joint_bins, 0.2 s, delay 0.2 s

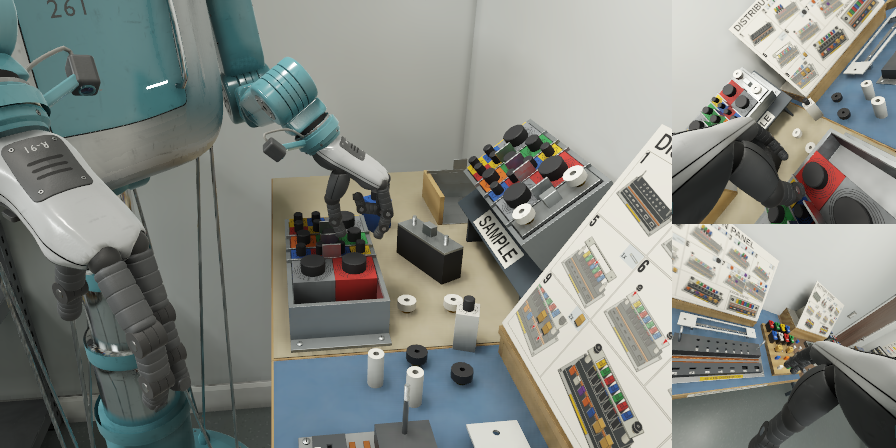R joints 31 26 -17 109 23 -93 23, 508 -253 272, 0 0 -100, 100 0 0, 96, tips 15 -12 123, 21 106 124, 4 106 125. L joints -1 12 -28 119 -23 -94 60, 364 196 119, -1 0 -100, -82 -57 1, 23, tips 15 -20 124, 15 -73 125, 6 -43 71. Torso joints 503. Base. Camera 814 -390 512, -57 68 -46, 77 64 -1

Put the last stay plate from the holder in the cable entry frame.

128 128 128 128 128 128 128 255 128 128 128 128 128 128 128 128 128 124 127 144 128 124 121 138 63 128 128 128 128 128 128 128 128 128 128 128 128 128
